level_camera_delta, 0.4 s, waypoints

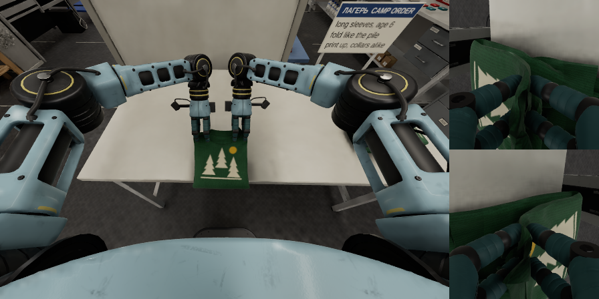R 54 430 331, 0 88 -48, 3 -48 -87, 0, tips 19 -6 132, 19 9 133, -19 8 134, -19 -8 133. L -80 431 326, 0 87 -48, -2 48 87, 0, tips 18 9 130, 19 -7 130, -19 -9 131, -19 7 129. Base. Head 0 57. Camera 529, 0 84 54, 100 0 0

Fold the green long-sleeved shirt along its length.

R500529514491500500500t500527483i500460470m500459468r500541469 L500529514491500500500t500478487i500532477m500534476r500468478
